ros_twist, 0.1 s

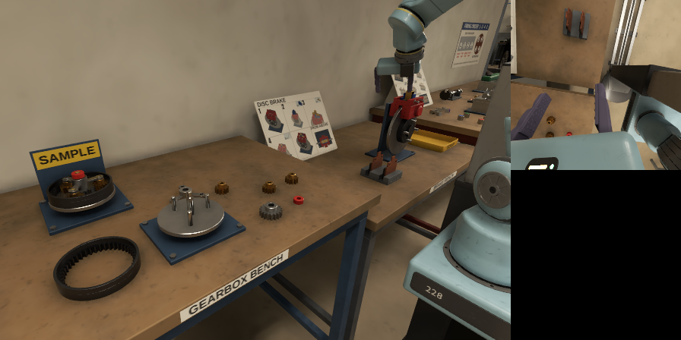R -153 -338 286, -45 -6 -89, -37 92 12, 72. Base. Camera 741 65 431, -58 -70 -42, -77 64 1

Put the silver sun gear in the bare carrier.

twist: {linear: {x: -0.003, y: -0.014, z: -0.010}, angular: {x: 0.00, y: 0.00, z: 0.00}}
gripper: {position: 0.072}
cmd_vel: {linear: {x: 0.000, y: 0.000}, angular: {z: 0.00}}
